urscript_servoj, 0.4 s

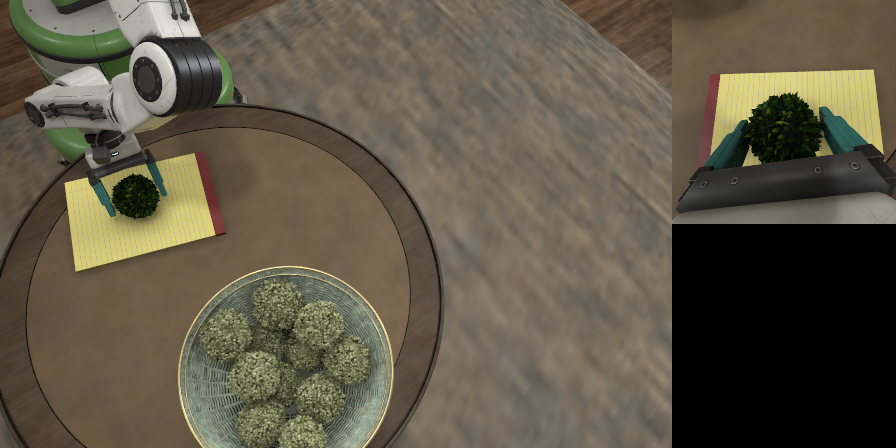R joints 4 67 145 118 -16 -90 32, 540 -164 53, 57 -7 -82, -12 -99 0, 94. Torso joints 268. Camera 1151 -182 980, -33 31 -89, 58 81 7
servoj([0.0770, 1.1654, 2.5365, 2.0508, -0.2786, -1.5679, 0.5610])
rq_move(0)
set_torso([0.268])

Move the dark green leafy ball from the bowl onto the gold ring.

servoj([0.1725, 1.2113, 2.5486, 2.1052, -0.3471, -1.6024, 0.4554])
